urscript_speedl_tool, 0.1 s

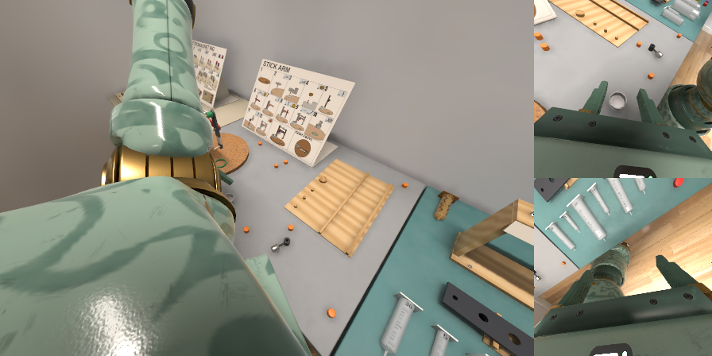R 289 202 -195, 0 100 0, 41 0 -91, 110. L -124 394 338, 79 58 -23, -28 0 -96, 52. Base. Head 66 46. Camera 456, 0 72 70, 100 0 0

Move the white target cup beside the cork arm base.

speedl(in_tool([0.000, 0.000, 0.000, 0.00, 0.00, 0.00]), a=5) # right
rq_move(0) # right
speedl(in_tool([-0.037, -0.009, 0.038, 0.00, 0.00, 0.00]), a=5) # left
rq_move(133) # left
set_base([0.000, 0.000, 0.00])
set_head([0.00, 0.00])
